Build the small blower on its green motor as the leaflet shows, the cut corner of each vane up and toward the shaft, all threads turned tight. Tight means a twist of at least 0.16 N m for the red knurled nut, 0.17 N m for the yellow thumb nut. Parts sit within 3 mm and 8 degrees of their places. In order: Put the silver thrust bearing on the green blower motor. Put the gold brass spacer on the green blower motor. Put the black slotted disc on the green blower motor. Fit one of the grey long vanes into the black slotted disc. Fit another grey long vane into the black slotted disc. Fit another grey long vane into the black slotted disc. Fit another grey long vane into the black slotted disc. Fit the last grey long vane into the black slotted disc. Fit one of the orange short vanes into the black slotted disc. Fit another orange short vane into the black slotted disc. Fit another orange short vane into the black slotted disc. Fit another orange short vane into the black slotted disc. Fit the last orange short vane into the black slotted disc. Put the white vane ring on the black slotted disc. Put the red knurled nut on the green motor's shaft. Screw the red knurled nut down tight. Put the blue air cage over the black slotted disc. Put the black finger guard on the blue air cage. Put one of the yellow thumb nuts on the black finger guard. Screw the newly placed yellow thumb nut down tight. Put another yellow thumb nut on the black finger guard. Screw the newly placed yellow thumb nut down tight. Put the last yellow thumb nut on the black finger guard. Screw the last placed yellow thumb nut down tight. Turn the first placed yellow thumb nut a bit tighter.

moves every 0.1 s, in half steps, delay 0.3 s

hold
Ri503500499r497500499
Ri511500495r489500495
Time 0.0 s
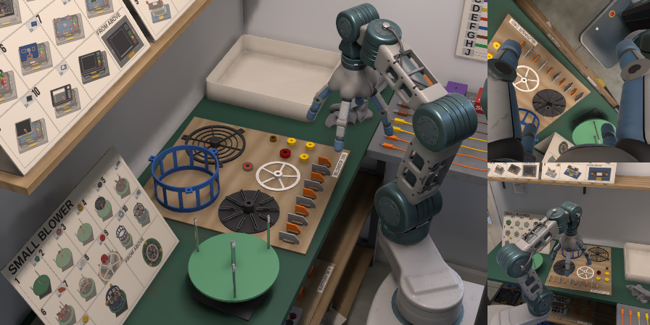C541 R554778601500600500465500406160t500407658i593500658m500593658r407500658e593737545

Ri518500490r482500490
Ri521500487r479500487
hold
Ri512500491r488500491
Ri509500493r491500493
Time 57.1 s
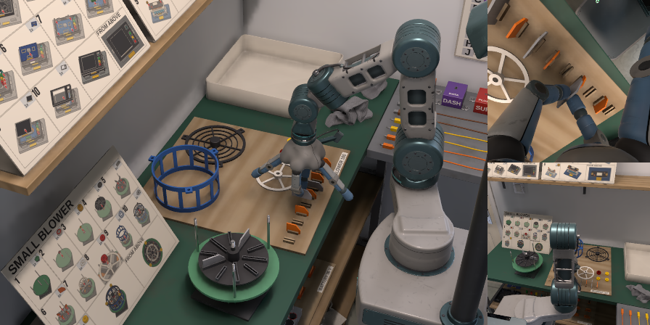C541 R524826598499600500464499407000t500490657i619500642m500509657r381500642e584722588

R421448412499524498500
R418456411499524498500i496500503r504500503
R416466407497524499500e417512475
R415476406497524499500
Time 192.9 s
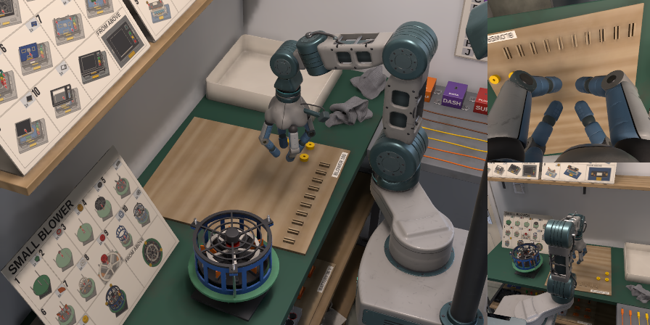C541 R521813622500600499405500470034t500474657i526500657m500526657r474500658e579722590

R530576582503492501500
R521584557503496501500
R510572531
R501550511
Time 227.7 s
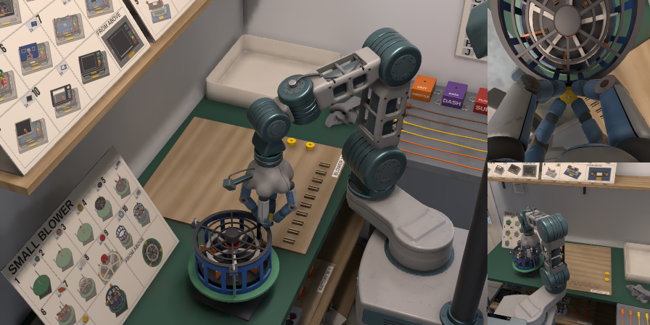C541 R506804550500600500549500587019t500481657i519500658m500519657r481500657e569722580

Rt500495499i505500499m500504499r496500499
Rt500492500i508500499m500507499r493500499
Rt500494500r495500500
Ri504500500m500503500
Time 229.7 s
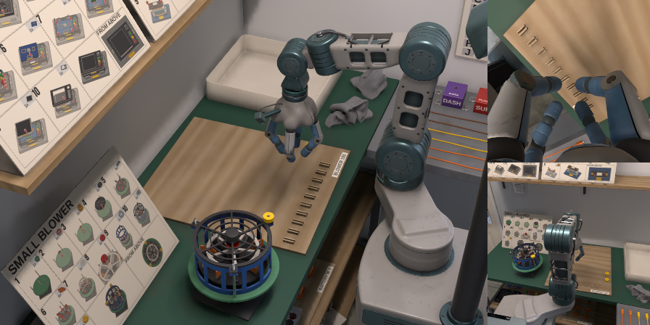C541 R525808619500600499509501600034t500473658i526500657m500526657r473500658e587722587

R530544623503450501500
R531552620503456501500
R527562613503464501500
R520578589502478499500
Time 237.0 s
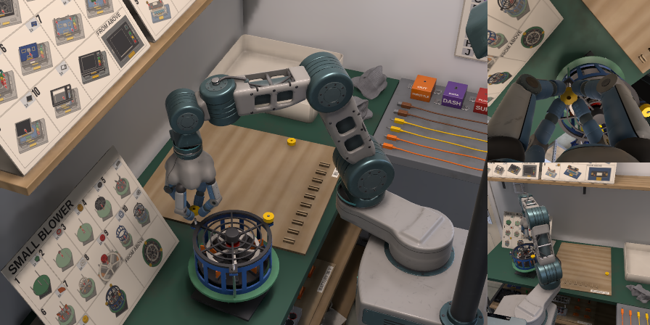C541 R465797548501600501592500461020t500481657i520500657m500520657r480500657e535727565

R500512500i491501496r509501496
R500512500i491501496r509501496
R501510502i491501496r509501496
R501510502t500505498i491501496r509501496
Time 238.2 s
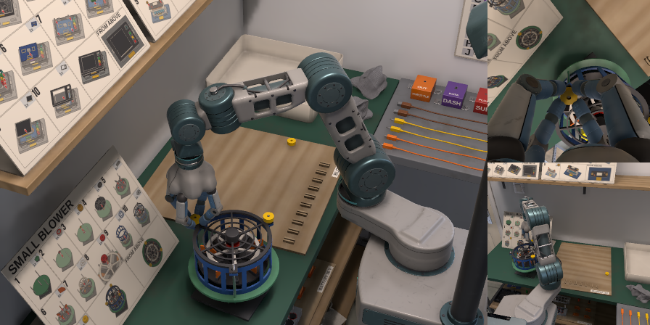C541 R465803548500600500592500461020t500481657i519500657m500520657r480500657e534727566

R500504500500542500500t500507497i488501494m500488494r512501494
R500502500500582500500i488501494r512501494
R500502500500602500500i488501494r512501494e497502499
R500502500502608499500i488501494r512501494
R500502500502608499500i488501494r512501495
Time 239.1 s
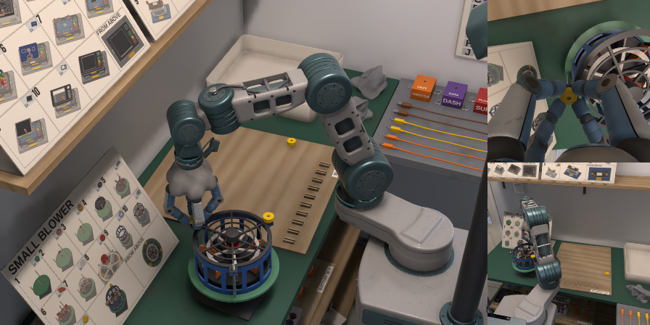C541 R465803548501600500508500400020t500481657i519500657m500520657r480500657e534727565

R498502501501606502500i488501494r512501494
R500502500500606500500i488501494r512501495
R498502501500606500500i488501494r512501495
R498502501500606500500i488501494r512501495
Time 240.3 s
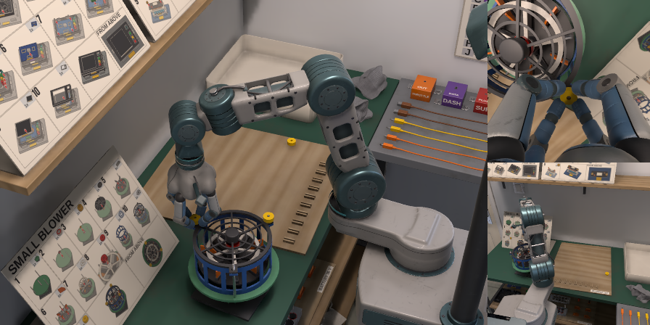C541 R465803548500600500424500565020t500481657i519500657m500520657r480500657e535725559

R501502502503606501500
R501500502502606499500e500498491
R501500502500606500500
R501500502501606502500
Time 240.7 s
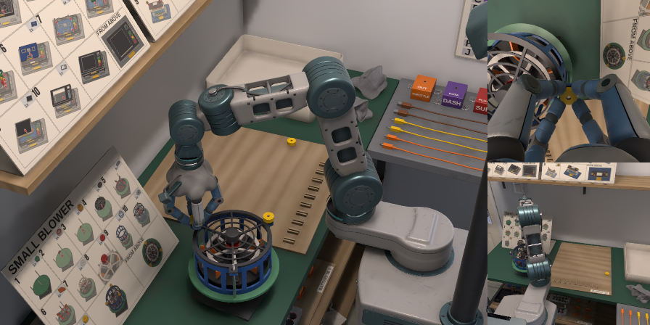C541 R465803547501600501502499600020t500481657i519500657m500520657r480500657e535724556

R500500500501606502500t500505498i491501496m500491496r509501496
R500500500501606502500t500502500i497500499m500497499r503500499
R500500500502598499500t500499500i501500500m500501500r499500500
R500500500502562499500t500497500i503500500m500503500r497500500
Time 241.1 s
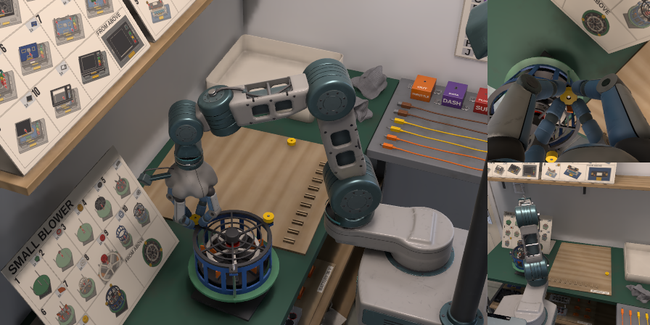C541 R465803548500600501565499576020t500481657i519500657m500520657r480500657e536724554

R500502500t500495500i505500500m500505500r495500500
Rt500493500i507500500m500507500r493500500
Ri505500500m500505500r496500500
R500500500500500500500m500502500r498500500
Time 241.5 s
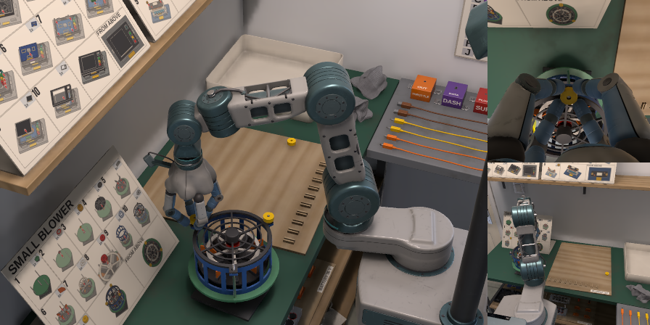C541 R465803548501600501593499538029t500476658i523500657m500524657r476500657e535724551

R500500500500494500500
R500500500500456500500
R500500500500416500500
R501500502497396499500e499502523
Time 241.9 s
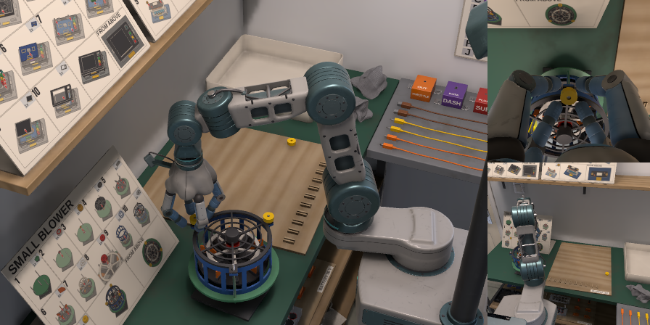C541 R465803548501600501592499539036t500472658i527500657m500527657r473500658e535724551

R501498502497394499500
R501500502499394498500
R499500498500394500500
R499500498500394500500
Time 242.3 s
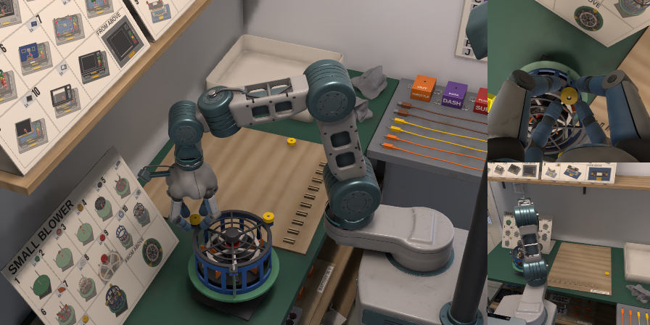C541 R465803548501600501545499589036t500472658i527500657m500527657r473500658e535724555

R501498502497394499500
R501500502499394498500
R500500500499394498500
R499500498499394498500
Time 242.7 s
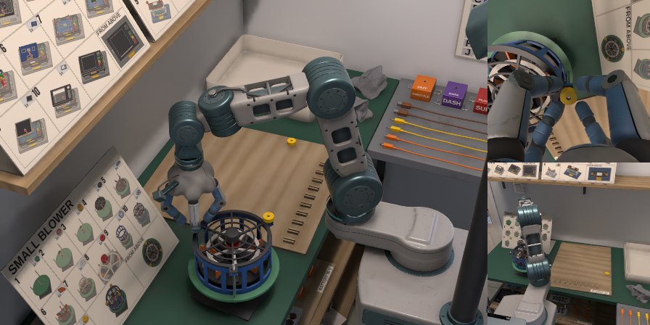C541 R466803548500600501468499595036t500472658i527500657m500527657r473500658e535724557

R500500500499394498500
R501500502499394498500
R500500500497392499500
R500500500497394499500
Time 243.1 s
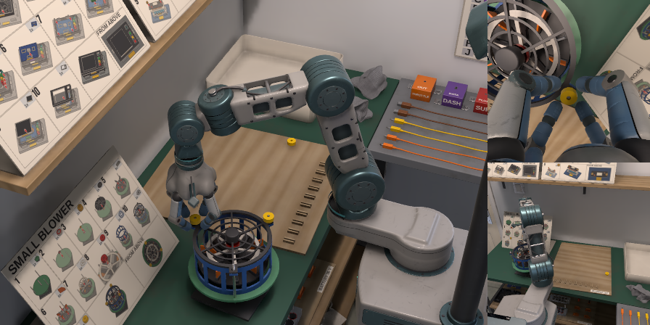C541 R466803548501600501406500535036t500472658i527500657m500527657r473500658e535725560

R500500500500394500500
R500500500500394500500
R500500500499394498500
R500500500499394498500
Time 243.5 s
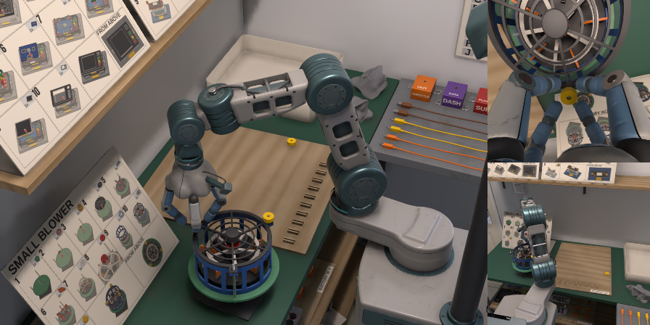C541 R465803548501600500406501467036t500472658i527500657m500527657r473500658e535725562

R500500500500394500500
R500500500500394500500
R500500500499394498500
R500500500499394498500
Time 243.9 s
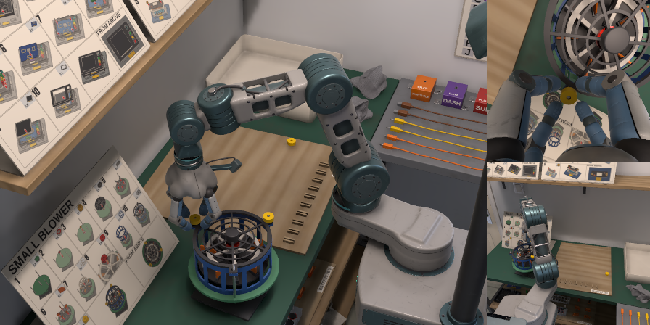C541 R465803548501600501457501410036t500472658i527500657m500527657r473500658e534726563

R500500500498394501500
R500498500498392501500
R500498500500392500500t500506500i496500500m500495500r505500500
R500500500500394500500
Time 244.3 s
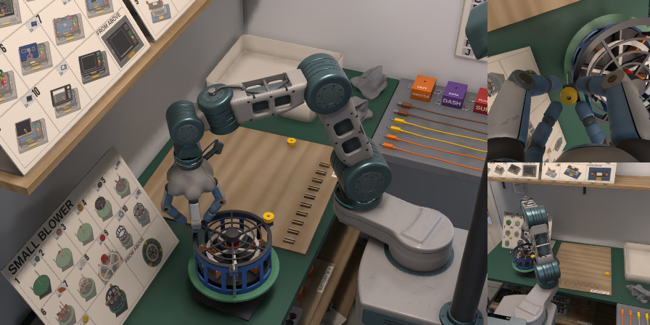C541 R465803548501600501534500406036t500472658i527500657m500527657r473500658e534727564

R500502500499394498500t500506500i496500500m500495500r505500500
R501500502499394498500t500506500i496500500m500495500r505500500
R500500500500408500500t500506500i496500500m500495500r505500500
R500500500500482500500t500501499i496500500m500495500r505500500e501504506
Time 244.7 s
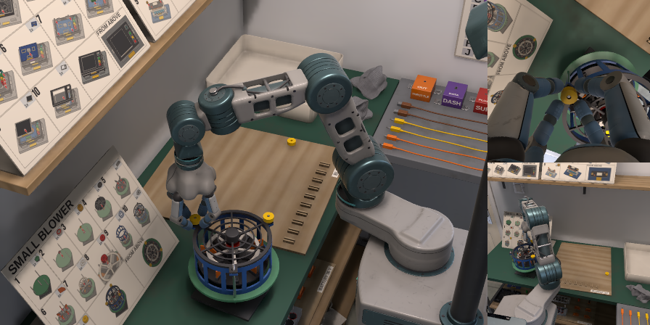C541 R465803548501600501591499459026t500478658i524500657m500523657r477500658e534727565

R502500499500564500500i495500500m500500499r500500499
R501500502501602502500t500504498i498500499m500497498r503500498
R500500500501610502500t500508497i495500497m500493496r509500496
R500500500500610500500t500511497i490500495m500487495r514500495
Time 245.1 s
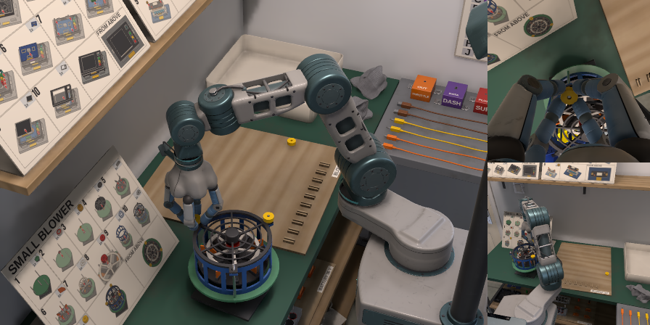C541 R465803548501600501596499474022t500480658i520500658m500520658r480500658e534728566

R500500500500610500500t500510496i489500494m500486494r514500494
R502500499501608502500
R502500499501608502500
R500500500500610500500
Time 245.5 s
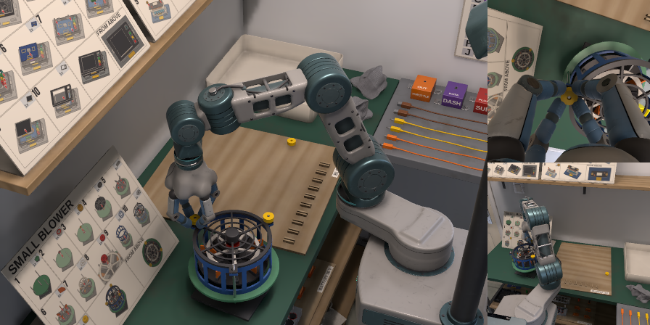C541 R465803548501600500538500407019t500482658i519500657m500519657r481500658e534727565

R500500500500610500500
R500498500502608499500
R500500500500608500500
R500500500500610500500e500500500
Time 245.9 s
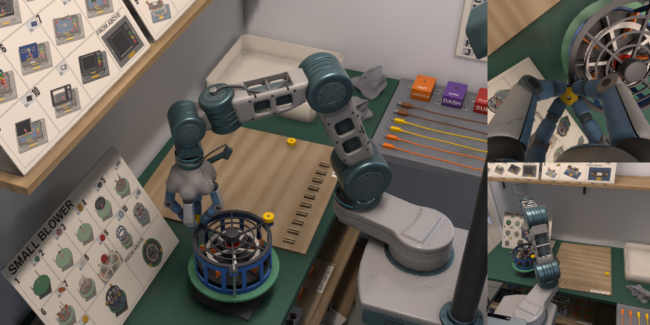C541 R465803548500600500468500405018t500482658i519500657m500519657r481500658e535726564

R500498500500610500500
R500500500500608500500
R499500498501608502500
R500500500501610502500
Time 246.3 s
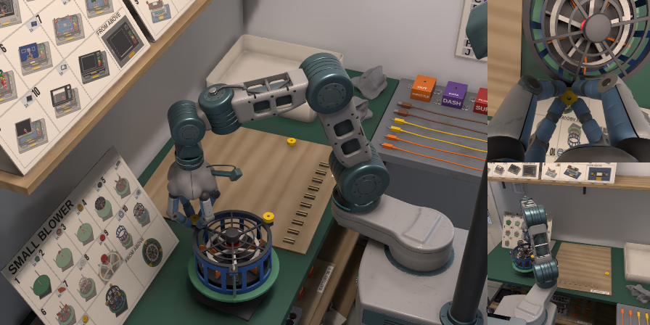C541 R466803548501600500406501467018t500482658i519500657m500519657r481500658e534726563

R500500500500610500500
R500500500500608500500
R498500501501608502500
R498498501501610502500
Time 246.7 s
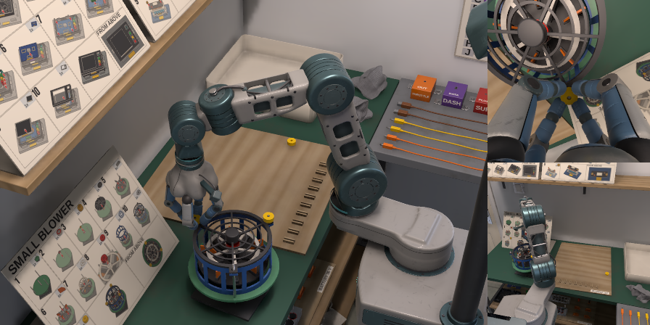C541 R466803548501600500407500536018t500482658i519500656m500519657r481500658e535725561

R498498501501610502500
R498500501500608500500
R500500500501608502500e501498493
R500500500503610501500
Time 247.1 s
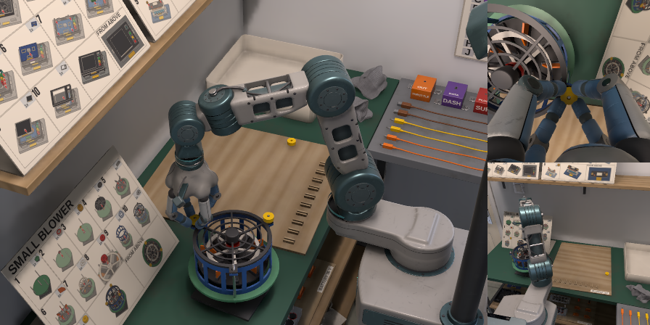C541 R466803548500600501462500593018t500482658i519500656m500519657r481500658e535724558

R501500502501610502500
R499500503500610500500
R501498502500608500500t500507497i493500497m500490496r510500495
R500500500503608501500t500502499i497500499m500497499r503500499
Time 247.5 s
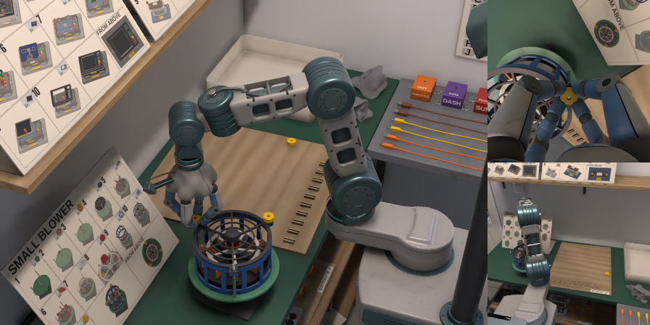C541 R465803547500600500550499586018t500482658i519500656m500519657r481500658e535724555

R500500500503602501500t500499500i501500500m500501500r499500500
R501500502500564500500t500497500i503500500m500503500r497500500
R501500502500524500500t500495500i505500500m500505500r495500500
Rt500491499i509500500m500508499r492500499
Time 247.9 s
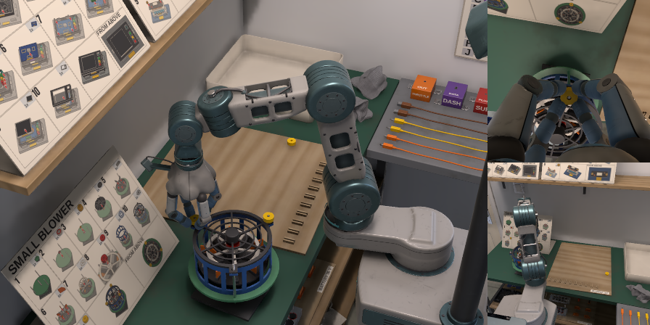C541 R465803548501600501594499535021t500481658i520500657m500520658r480500658e535723551

Ri505500500m500505499
Rt500496500m500503500r496500500
Rt500500501r499500500
R500500500500474500500t500501500
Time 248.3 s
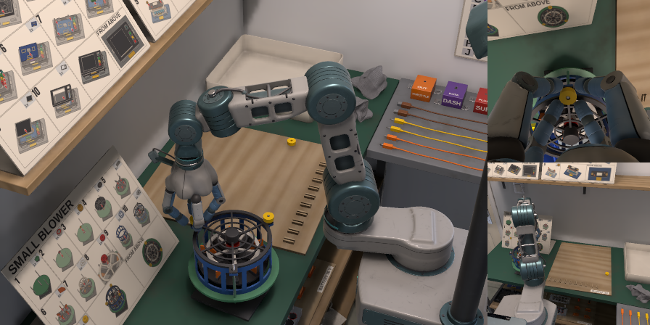C541 R465803548501600500597499524036t500472657i527500657m500527657r473500657e536723551

R500500500500432500500
R500500500500402500500i500500501
R500500500499392498500
R500500500499390498500e497504523
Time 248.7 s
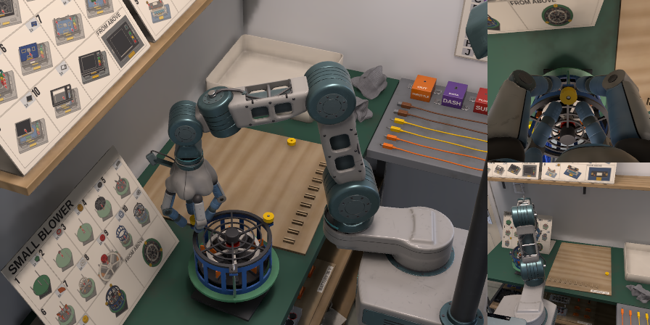C541 R465803548501600501589499546037t500472657i527500657m500528658r472500658e536723552

R500500500499390498500
R501498502497392499500
R500500500497392499500
R500500500498392501500
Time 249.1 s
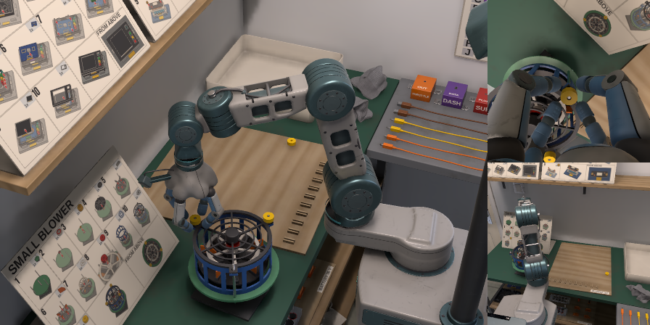C541 R465803548501600501527499596037t500473657i528500658m500528658r472500658e535724556

R500500500500390500500
R500500500499390498500
R500500500499392498500
R499500503499392498500
